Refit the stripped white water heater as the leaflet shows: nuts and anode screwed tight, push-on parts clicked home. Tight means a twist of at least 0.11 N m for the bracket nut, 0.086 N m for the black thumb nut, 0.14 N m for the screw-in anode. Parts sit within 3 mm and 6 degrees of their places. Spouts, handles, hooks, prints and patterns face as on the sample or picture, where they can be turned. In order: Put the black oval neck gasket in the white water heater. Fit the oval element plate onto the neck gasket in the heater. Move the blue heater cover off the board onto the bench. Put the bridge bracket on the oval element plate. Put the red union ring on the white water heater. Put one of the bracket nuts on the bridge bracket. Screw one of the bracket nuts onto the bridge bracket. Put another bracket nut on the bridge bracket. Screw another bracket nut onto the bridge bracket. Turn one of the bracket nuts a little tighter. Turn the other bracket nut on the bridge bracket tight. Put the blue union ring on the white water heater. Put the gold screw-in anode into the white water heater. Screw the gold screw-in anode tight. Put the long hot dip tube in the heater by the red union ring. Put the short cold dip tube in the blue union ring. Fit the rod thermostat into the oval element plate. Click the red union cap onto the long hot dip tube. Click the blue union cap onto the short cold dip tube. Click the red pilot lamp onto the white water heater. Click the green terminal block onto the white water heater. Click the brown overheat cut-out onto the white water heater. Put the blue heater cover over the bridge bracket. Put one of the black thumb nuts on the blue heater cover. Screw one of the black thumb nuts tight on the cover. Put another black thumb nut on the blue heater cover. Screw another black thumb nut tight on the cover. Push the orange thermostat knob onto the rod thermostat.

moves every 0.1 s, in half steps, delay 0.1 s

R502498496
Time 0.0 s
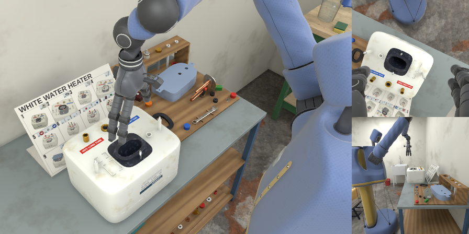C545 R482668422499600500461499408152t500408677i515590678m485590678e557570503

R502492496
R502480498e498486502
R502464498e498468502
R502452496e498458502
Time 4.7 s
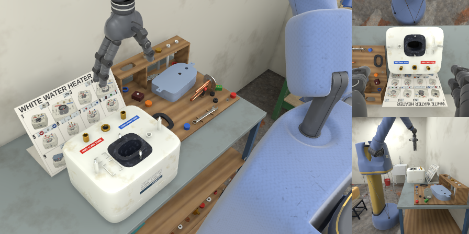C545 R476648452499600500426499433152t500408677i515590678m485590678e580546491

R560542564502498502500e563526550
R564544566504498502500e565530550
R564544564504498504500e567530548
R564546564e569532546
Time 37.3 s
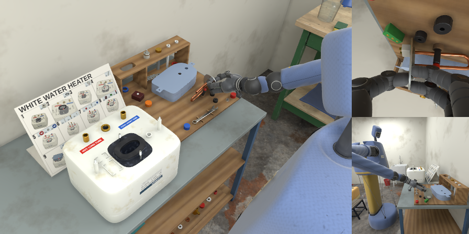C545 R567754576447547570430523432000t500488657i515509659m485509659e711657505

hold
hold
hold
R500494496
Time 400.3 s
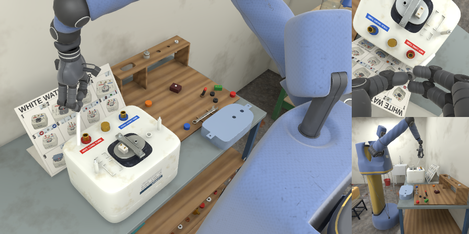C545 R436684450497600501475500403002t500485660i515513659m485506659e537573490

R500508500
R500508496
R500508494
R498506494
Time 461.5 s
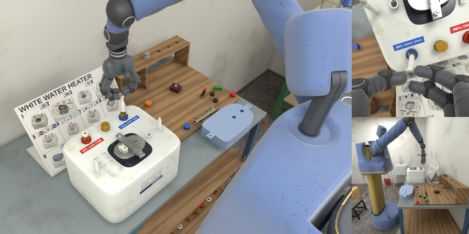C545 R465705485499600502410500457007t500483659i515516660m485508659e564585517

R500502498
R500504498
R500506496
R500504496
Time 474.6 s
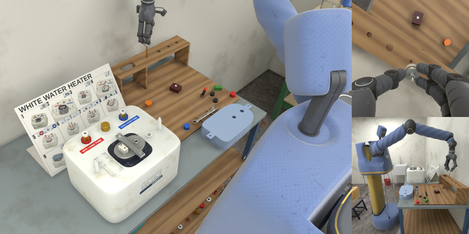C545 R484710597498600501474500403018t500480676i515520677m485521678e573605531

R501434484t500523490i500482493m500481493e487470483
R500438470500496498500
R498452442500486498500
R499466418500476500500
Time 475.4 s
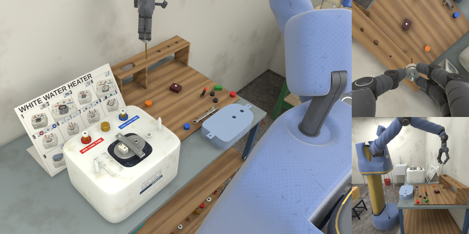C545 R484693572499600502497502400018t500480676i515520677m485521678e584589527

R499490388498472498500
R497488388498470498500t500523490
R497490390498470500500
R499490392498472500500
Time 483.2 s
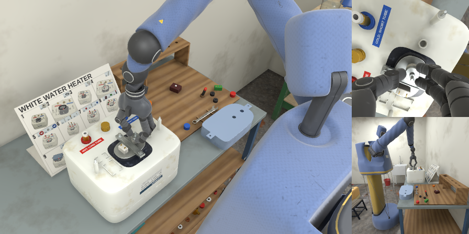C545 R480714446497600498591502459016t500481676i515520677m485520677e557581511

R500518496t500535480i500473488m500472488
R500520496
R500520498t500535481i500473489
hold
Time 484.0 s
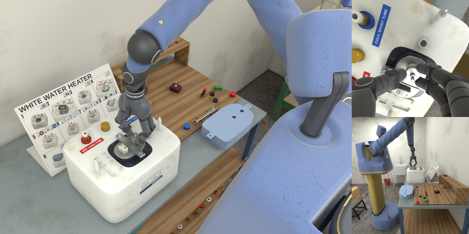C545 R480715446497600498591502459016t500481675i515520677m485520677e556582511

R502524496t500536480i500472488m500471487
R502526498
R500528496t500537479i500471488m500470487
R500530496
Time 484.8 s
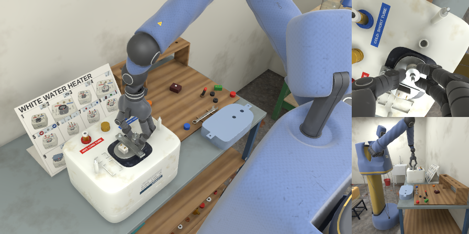C545 R480716446497600498591501459016t500482675i515521676m485519676e556583512

R500512498
R500500496t500528486i500477492m500478492
R500500496t500510496i500492498m500492498
Rt500499500i500500499m500501500
Rt500498500i500501500m500501500
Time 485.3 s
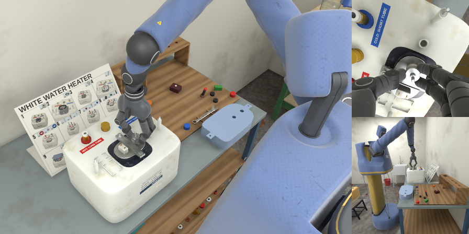C545 R480716446498600498591501459018t500481675i515522677m485520677e556583512

Rt500497500i500502500m500502500
Rt500496500i500503500m500503500
Rt500492500i500506500m500506500
Rt500490502i500506501m500508501
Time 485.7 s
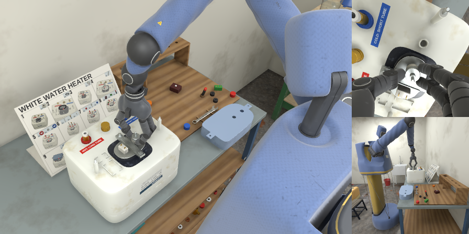C545 R480716446497600498591501459022t500479675i515524677m485523677e556583512

Rt500489502i500503501m500505501
R498498496t500489503i500500501m500502501
R498496496t500489502
R496480496t500489502
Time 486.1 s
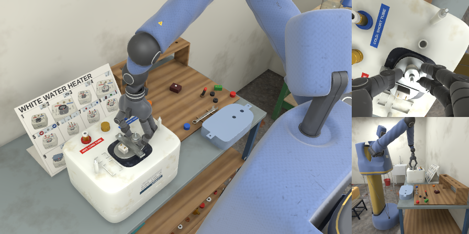C545 R481716446497600498591501458034t500473675i515529678m485529678e556583512

R498462496t500490502e518478495
R504446502t500499501e532468496
R515440511t500505500e546470503
R534450534t500506499e567478518
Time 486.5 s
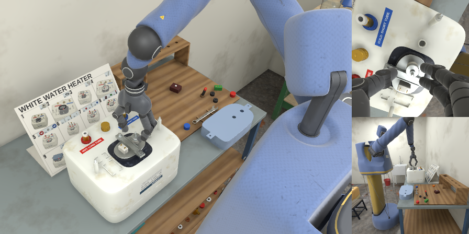C545 R481709446497600498591502459043t500463677i515528678m485529678e560578511

R554464557t500504499e586488529
R565474570e596494534
R567480574500500498500e600500534
R567484576t500501500e600504532
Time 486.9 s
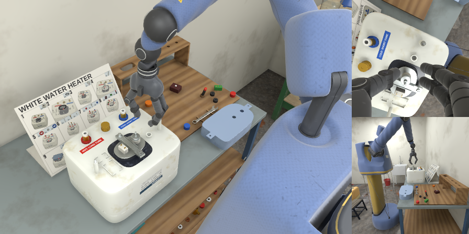C545 R491701457497600498591502459037t500469677i515528678m485529678e578574516

R569488574e602508530
R571490574e602512526
R571494576e602518524
R571500578502500498500e595522520
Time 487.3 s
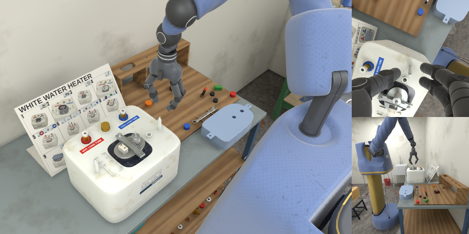C545 R508698477497600497591501459036t500470677i515528678m485529678e606576523

R569506576e591524518
R569514574e589530516
R569522572e585536517
R567530572e581542515
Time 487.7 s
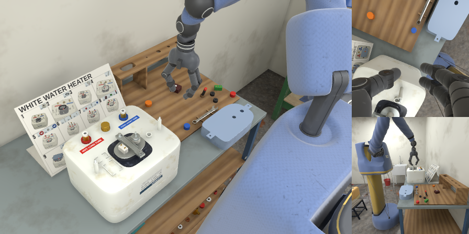C545 R522700492497600497591501459036t500470677i515528678m485529678e622580526

R565534572504500498500e577544515
R565538570e573548513
R565540570e573546509
R562544568e571548507
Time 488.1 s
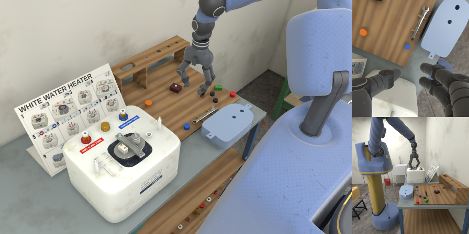C545 R538709510498600498591501459036t500470677i515528678m485529678e643592530

R560546566e567550506
R562548566e562550504
R562550566e560552502
R560550566e558552500
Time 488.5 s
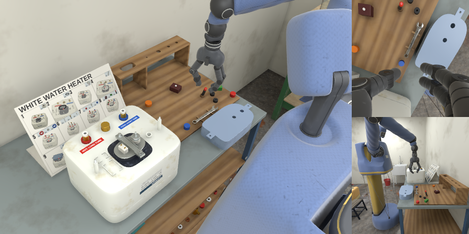C545 R552720526498600498591501459036t500470677i515528678m485529678e657602530

R560550566e556550498
R560548566e554554499
R560548566e556572500
R560550566504502498500e554570499
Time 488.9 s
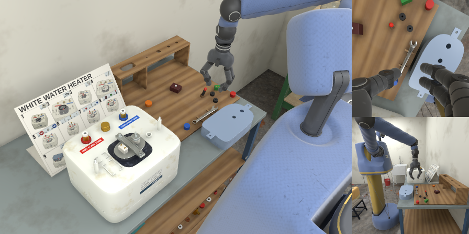C545 R563730539499600498591501459036t500470677i515528678m485529678e666610530

R562550566e546558495
R558548566e544544491
R558548566e540556493
R560548566
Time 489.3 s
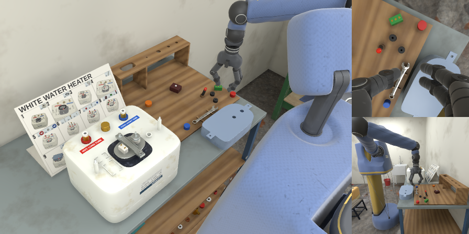C545 R577741554499600499591500458036t500470677i515528678m485529678e677622529

R560548566
R558546562
R549542553
R532536534
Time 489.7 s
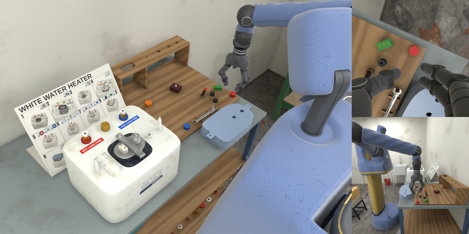C545 R591754570500600499591500458036t500470677i515528678m485529678e684633527

R513528515e504530502
R502516504
hold
hold
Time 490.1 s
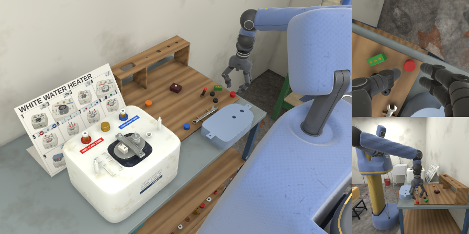C545 R595760574500600499591500458036t500470677i515528678m485529678e685637527

hold
hold
hold
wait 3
R498510498e494514504
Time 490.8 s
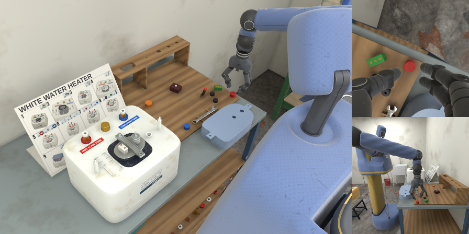C545 R594759574500600500591500458036t500470677i515528678m485529678e685637527

R496526500e494528506
R496532502e494526506
R496530502502500502500e494512504
R498526498
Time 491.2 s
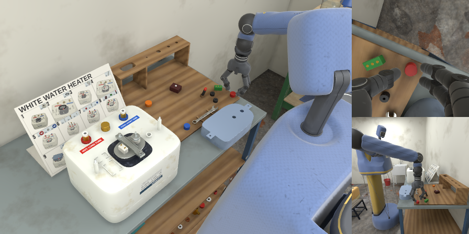C545 R594766575499600500591500458036t500470677i515528678m485529678e683641528

R500520496
R500510496
hold
hold
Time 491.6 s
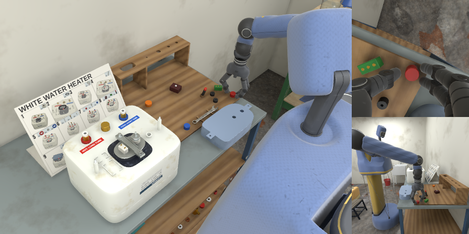C545 R594770575499600500591501458036t500470677i515528678m485529678e683641529

Rt500505500i500495500m500495500
hold
Rt500505500i500495500m500495500
Rt500505500i500495500m500495500
Rt500505500i500495500m500495500
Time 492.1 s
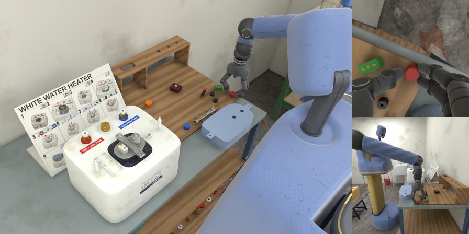C545 R594769575499600500591501458025t500476677i515523678m485523678e683641529

Rt500505500i500495500m500495500
Rt500499500i500498500m500499500
Rt500509497i500493498m500494498
Rt500518493i500487495m500487495
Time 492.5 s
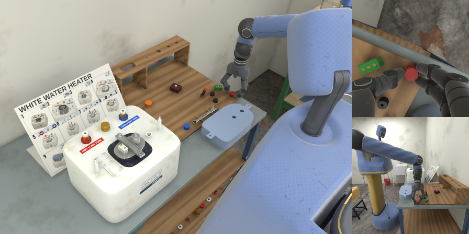C545 R594769575499600500591501458021t500477677i515520679m485521678e683641529

Rt500525489i500482493m500482493
Rm500482493
Ri500480492m500481493
hold
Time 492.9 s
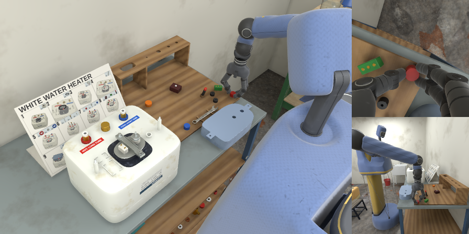C545 R594769575499600500591501458017t500481676i515520678m485520678e683641529

hold
R500480498
R496460494
R479450479
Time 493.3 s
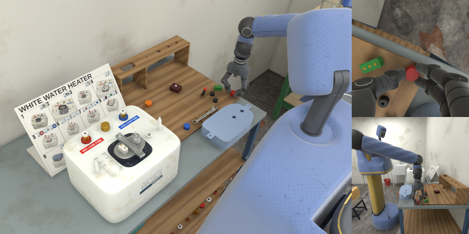C545 R594767575499600500591501458016t500481676i515520678m485519678e683641528

R458450463
R439452450
R428454442e457474519
R424452439e449472521
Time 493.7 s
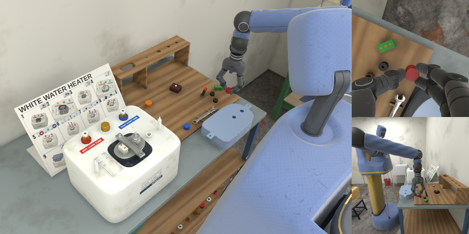C545 R584757567499600501591501458016t500481676i515520678m485519678e681638529

R424452437e451472519
R426452437e445476520
R426454439e445472518
R426452439
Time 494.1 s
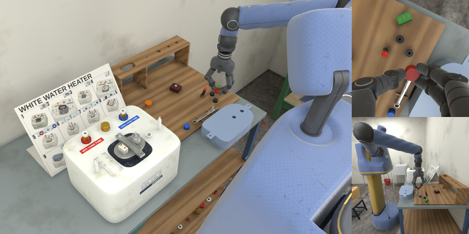C545 R565746552499600501591501458016t500481676i515520678m485519678e667630534

R426452439
R424452439
R424454439e431468514
R426452437500498500500e426448509
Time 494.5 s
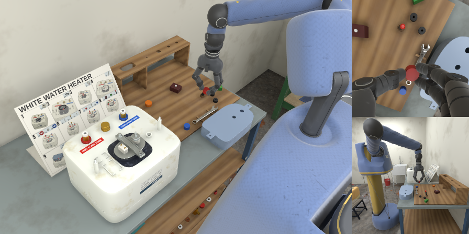C545 R551738541499600501591501458016t500481676i515520678m485519678e657625537

R426452439e424436503
R426452437e422446501
R426452439e426460501
R426454439
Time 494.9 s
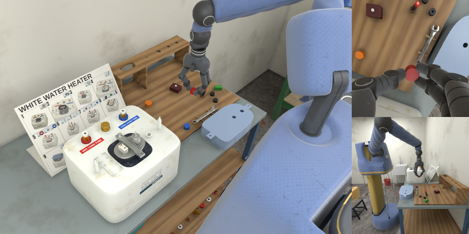C545 R535728528499600501591501459016t500481676i515520678m485519678e639612538

R426454439e424466497
R424454437e417440485
R424456437e417438479
R424458435e421458483
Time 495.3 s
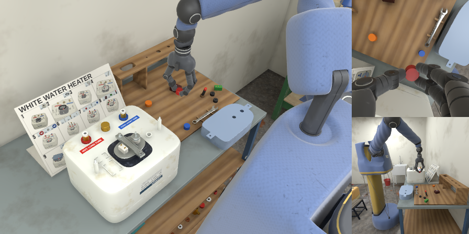C545 R518719515499600501591501459016t500481676i515520678m485519678e621601536

R424462435e421474485
R422466437e417478483
R422468437e417480481
R420472433e415484479
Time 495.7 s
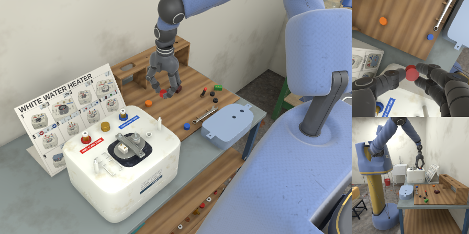C545 R499710500499600501591501459016t500481676i515520678m485519678e597591531

R419478431e414488477
R420484433e412494476
R418488433e412496474
R418494433e410500470
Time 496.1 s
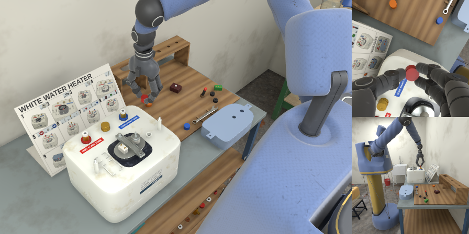C545 R482707485499600501591501459016t500481676i515520678m485519678e577588524

R419498431e410504468
R419498431e412506466
R417498431e413506461
R417498431
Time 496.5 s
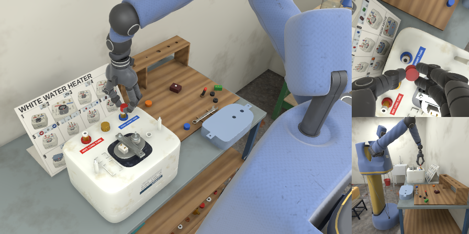C545 R466707473500600501591501459016t500481676i515520678m485519678e562588518

R419498431
R419498431
R419498431
R424500437e426508447
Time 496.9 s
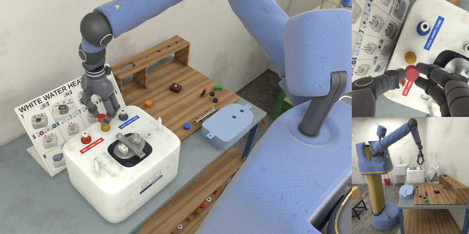C545 R448707459500600501591501459016t500481676i515520678m485519678e543589507

R434504444t500521491i500479491e435508450
R460516463
R483526483
R498520498
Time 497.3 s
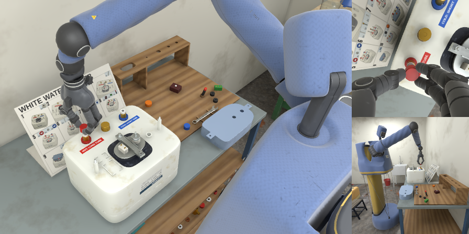C545 R436709449500600501591501459016t500480676i515519678m485519678e529591497

hold
hold
hold
hold
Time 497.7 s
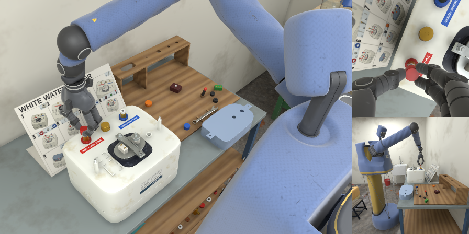C545 R436711449499600501591501459016t500480676i515519678m485519678e529593498

R500502498500498496500
R500506500500498494500
R500508500500500494500
R500508498
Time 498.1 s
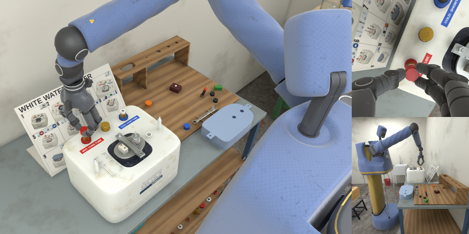C545 R436712449502600500592499460016t500480676i515519678m485519678e527593497

R500508496
R502508496
R500508498
R500508498
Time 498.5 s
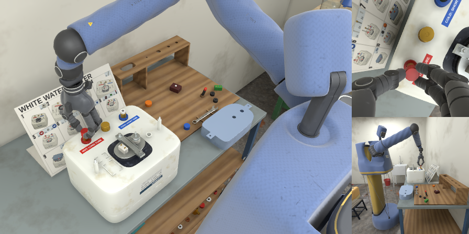C545 R437715450503600500591498460016t500480676i515519678m485519678e526594497

R500508496
R500508496
R500508496
R500508498
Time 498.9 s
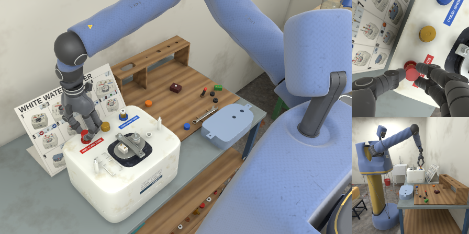C545 R436717450503600500591498460016t500480676i515519678m485519678e526596497

hold
R500498496
hold
hold
